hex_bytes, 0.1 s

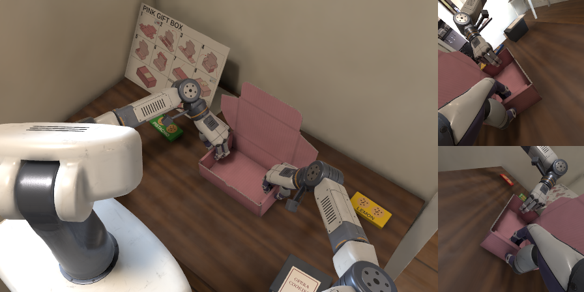R 147 1060 648, -5 100 6, -75 -7 66, 4, tips 15 40 121, 23 58 123, 6 58 123, -10 43 56, -22 42 51. L -25 1061 796, 6 100 -2, -76 6 65, 4, tips 14 -38 121, 22 -57 123, 6 -57 122, -11 -44 56, -22 -42 51. Base. Camera 1866, -1 79 61, 100 1 0

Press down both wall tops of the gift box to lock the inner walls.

80080281B800800800FFF7F97D481A8078198088048198098008008008008008007FB80481A800800800FFF7FB8318168077E580A8037EA80C800800800800800800800800800
